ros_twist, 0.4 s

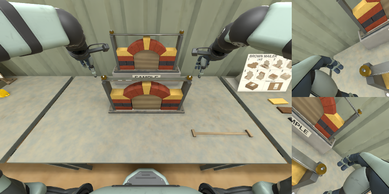R 537 -254 339, 0 0 -100, 97 -23 0, 60, tips 12 3 104, 20 76 105, 5 76 105, -8 34 55. L 534 250 342, 0 0 -100, -85 -53 0, 59, tips 13 -3 105, 20 -75 105, 6 -75 105, -8 -34 55. Base. Head 0 48. Camera 134 0 603, 67 0 -74, 0 -100 0

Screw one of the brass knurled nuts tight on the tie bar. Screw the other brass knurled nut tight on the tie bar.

right_twist: {linear: {x: -0.088, y: -0.068, z: 0.038}, angular: {x: 0.00, y: 0.00, z: 0.00}}
right_gripper: {position: 0.060}
right_thumb: {thumb_x: 0.000, thumb_y: 0.000, thumb_z: 0.000}
right_index: {index_x: 0.000, index_y: 0.000, index_z: 0.000}
right_middle: {middle_x: 0.000, middle_y: 0.000, middle_z: 0.000}
right_ring: {ring_x: 0.000, ring_y: 0.000, ring_z: 0.000}
left_twist: {linear: {x: -0.079, y: 0.053, z: 0.033}, angular: {x: 0.00, y: -0.01, z: -0.46}}
left_gripper: {position: 0.060}
left_thumb: {thumb_x: 0.000, thumb_y: 0.000, thumb_z: 0.000}
left_index: {index_x: 0.000, index_y: 0.000, index_z: 0.000}
left_middle: {middle_x: 0.000, middle_y: 0.000, middle_z: 0.000}
left_ring: {ring_x: 0.000, ring_y: 0.000, ring_z: 0.000}
cmd_vel: {linear: {x: 0.000, y: 0.000}, angular: {z: 0.000}}
head: {pan: 0.00, tilt: 0.00}
